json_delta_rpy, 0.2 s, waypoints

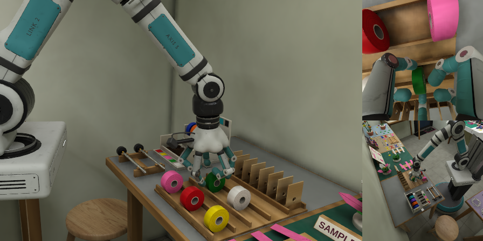R 548 23 39, 8 3 -100, 70 71 8, 59, tips 0 -30 143, 25 -8 109, 16 22 109, -32 45 147, -26 -9 108. Base. Camera 300 -808 448, 19 94 -28, 98 -18 4

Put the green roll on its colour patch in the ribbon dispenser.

{"arm": {"position": {"x": 0.1, "y": 0.0, "z": 0.1}, "grip": 0.34, "thumb": {"thumb_x": 0.0, "thumb_y": 3.0, "thumb_z": 2.0}, "index": {"index_x": 0.1, "index_y": 0.0, "index_z": -0.1}, "middle": {"middle_x": 0.3, "middle_y": -0.5, "middle_z": 0.2}, "ring": {"ring_x": 3.5, "ring_y": -4.4, "ring_z": 0.0}, "little": {"little_x": -0.1, "little_y": -0.1, "little_z": -0.1}}}
